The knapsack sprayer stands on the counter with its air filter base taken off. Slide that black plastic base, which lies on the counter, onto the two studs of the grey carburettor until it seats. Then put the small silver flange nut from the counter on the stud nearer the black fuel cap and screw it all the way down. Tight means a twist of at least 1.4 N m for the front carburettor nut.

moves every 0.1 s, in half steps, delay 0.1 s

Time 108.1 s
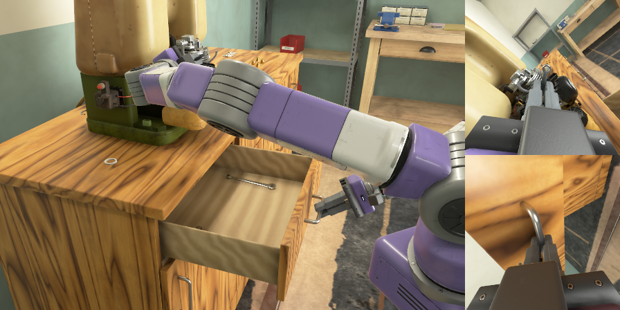C527 R555644460413548503547587484010e670578470 L477555500536500593557579478008e502544387

L496494503495500489500
L496498502
L498502502
hold
hold
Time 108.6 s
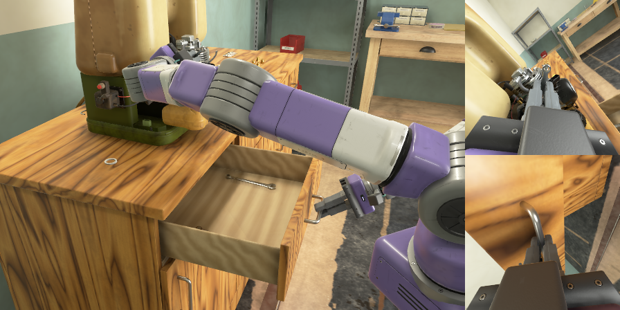C527 R555644460413548503547587484010e670578470 L476554500536500593562575476008e502545389

L500502500
L500504500502500502500
L502504498502500504500
L502506498501500506500
L504506500501500508500
L504508500503500508500
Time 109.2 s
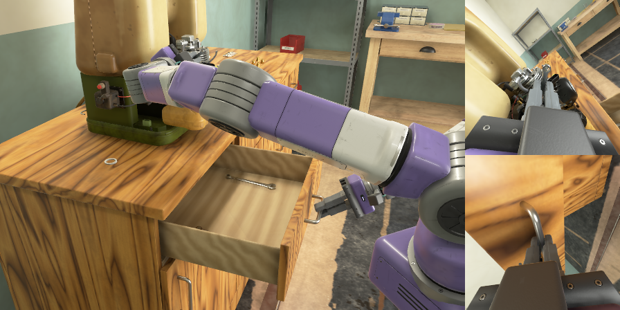C527 R555644460413548503547587484010e670578470 L476555500536499593559577477008e502545388

L502508500503500508500
L502508500503500506500
L502508500501500506500
L500508500501500506500
L500508500501500506500
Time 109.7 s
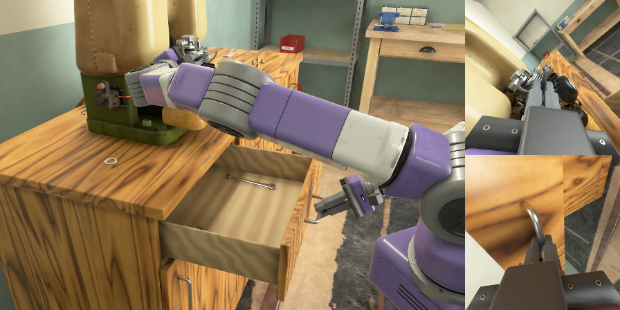C527 R555644460413548503547587484010e670578470 L477556500536499593553582480008e502545387

hold
hold
hold
L500504502500500502500
L502502500
L506504499503500508500
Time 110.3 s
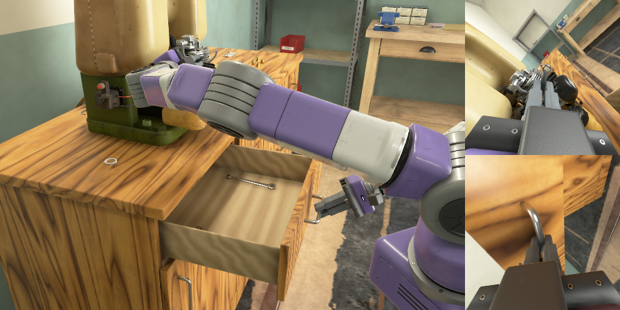C527 R555644460413548503547587484010e670578470 L478557500536499593550585481008e501545387

L508506497504500515500
L510510497508500521500
L510514497509500523500
L506512499506500515500
L500504498501500506500
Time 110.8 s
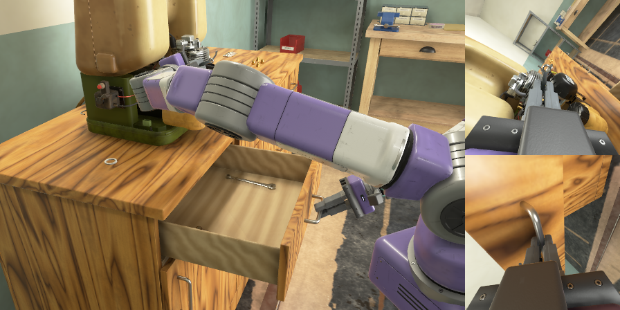C527 R555644460413548503547587484010e670578470 L480559499536500593537592486008e501544384

L498502500
L498502502502500502500
L498504502
L498504502500500502500
L498504502500500502500
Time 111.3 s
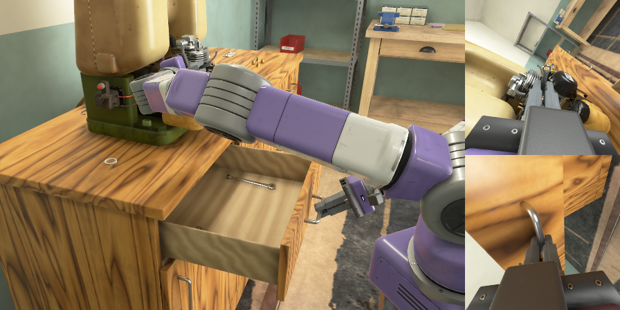C527 R555644460413548503547587484010e670578470 L479560499536499593533594488008e500545384

L500502502500500502500
L498502502502500502500
L498502502502500504500
L498502502502500504500
L498504502502498504500
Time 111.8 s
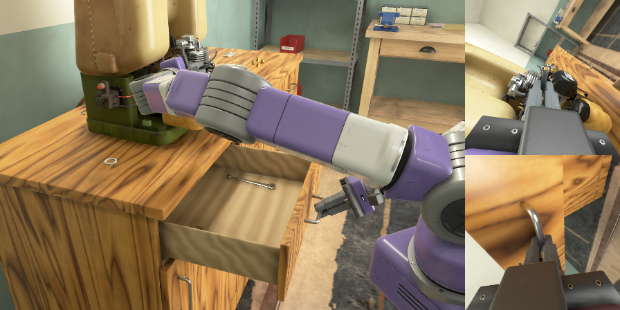C527 R555644460413548503547587484010e670578470 L480560499537500593530595488008e500546384

L498504502502498504500
L498504502501500506500
L498506502501500506500
L498506502503500504500
L496506502502498502500
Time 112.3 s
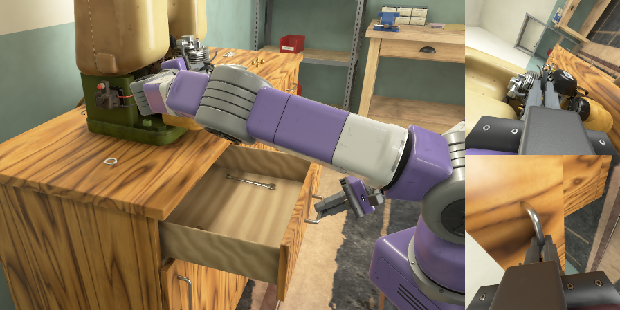C527 R555644460413548503547587484010e670578470 L480561499537500593527596489008e500546384

hold
L494502501497500496500
hold
L494504503498498496500
hold
